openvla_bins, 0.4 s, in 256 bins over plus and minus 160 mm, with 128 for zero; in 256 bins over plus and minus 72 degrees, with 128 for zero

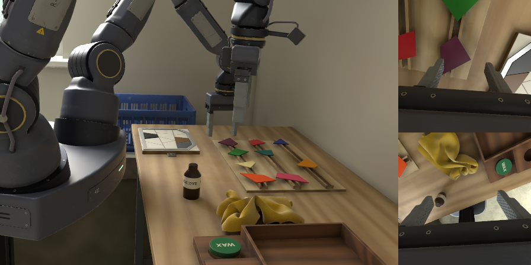R 81 -46 885, -7 96 28, -17 26 -95, 110. L 71 -2 1432, -7 96 27, -94 2 -33, 70. Base. Camera 1244, 7 -96 -28

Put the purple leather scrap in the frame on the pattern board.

128 128 128 128 128 128 255 138 132 129 128 126 127 162 128 128 128
